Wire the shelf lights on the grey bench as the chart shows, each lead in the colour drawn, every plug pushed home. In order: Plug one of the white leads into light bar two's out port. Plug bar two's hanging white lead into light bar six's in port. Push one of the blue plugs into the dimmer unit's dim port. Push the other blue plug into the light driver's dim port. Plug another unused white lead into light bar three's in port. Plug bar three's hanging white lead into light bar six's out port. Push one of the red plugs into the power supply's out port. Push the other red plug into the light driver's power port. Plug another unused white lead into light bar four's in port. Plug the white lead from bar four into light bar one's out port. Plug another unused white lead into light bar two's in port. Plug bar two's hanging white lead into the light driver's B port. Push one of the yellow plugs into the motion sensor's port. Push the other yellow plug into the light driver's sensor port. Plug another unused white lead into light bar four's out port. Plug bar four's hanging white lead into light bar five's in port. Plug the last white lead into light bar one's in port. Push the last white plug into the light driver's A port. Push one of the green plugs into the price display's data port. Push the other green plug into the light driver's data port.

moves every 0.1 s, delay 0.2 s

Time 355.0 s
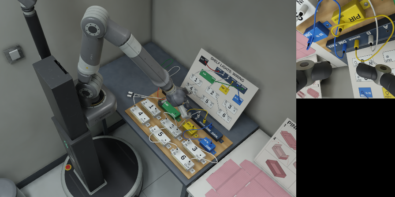C550 R551795481551585491497513599033t500469657i530625656m500524660r470621660e445667491

R502491545498492517500t500508497i500494505m500490495r500501499
R502491545498491517500t500501500i500499500m500499500r500504496e523506508
R500491545498491517500t500503499i500497502m500493498r500503498
R498491545498492517500t500500501i500503497m500505502r500505496
R495491543498492517500i500503498r500505496
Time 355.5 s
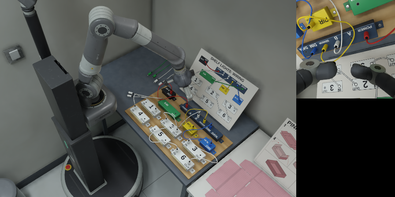C550 R552790505524597491477514596019t500476657i530622659m500518658r470620661e455670494

R491492542497492517500m500505502
R485494540495493516500
R480497539494494516500
R475504540494494516500
R473513541494493516500
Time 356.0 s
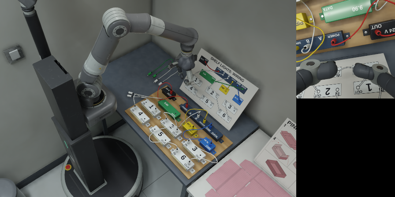C550 R546786527495599485460511591022t500476658i530625657m500521660r470624657e469676501

R473521541495493516500
R474525540497493516500
R475527538498494515500
R475528537499494514500
R475529537500494513500
